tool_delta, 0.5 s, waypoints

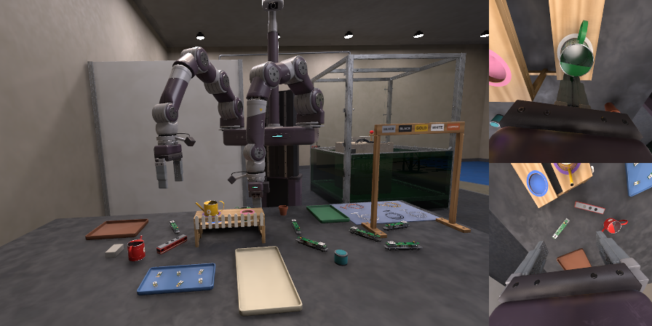R -251 156 764, 1 100 0, -20 1 -98, 94. L 39 296 816, 3 100 -1, 12 1 99, 5. Base. Camera 352, 0 13 99, 100 3 0

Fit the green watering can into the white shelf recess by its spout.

R500500500500500500501 L500500500500500500523 B500500500
